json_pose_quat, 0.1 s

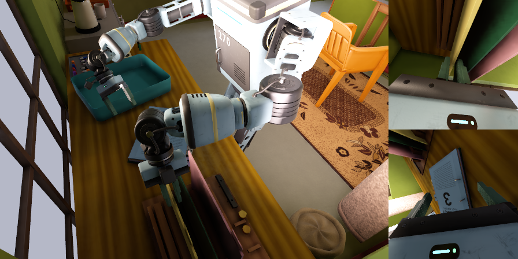R 586 -9 153, -21 64 -74, 65 -48 -59, 110. L 571 494 238, -3 45 -89, -100 5 6, 17. Base. Camera 664 774 813, -32 -61 -73, -90 44 2
{"right": {"position": [0.586, -0.009, 0.153], "rotation": [0.360, -0.859, -0.364, -0.033], "gripper": 0.110}, "left": {"position": [0.571, 0.494, 0.238], "rotation": [0.147, -0.666, 0.709, 0.177], "gripper": 0.017}, "base": [0.000, 0.000, 0.000]}

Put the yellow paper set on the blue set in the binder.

{"left": {"position": [0.571, 0.493, 0.224], "rotation": [0.147, -0.666, 0.709, 0.176]}}
